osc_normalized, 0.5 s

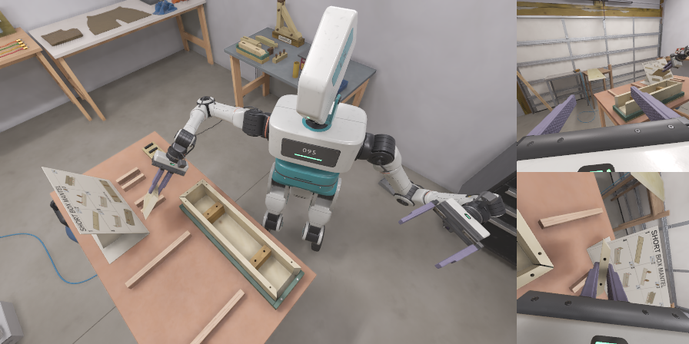R 388 -560 202, 64 -38 -66, 29 -68 68, 17. L 352 372 341, 67 -74 -7, -74 -68 1, 128. Base. Camera 725 22 1015, -55 -21 -81, -32 95 -2

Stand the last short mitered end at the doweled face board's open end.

[0.285, 0.615, 0.254, 0.309, -0.007, -0.258, 1.00, 0.000, 0.000, 0.000, 0.000, 0.000, 0.000, -1.00, 0.000, 0.000, 0.000]
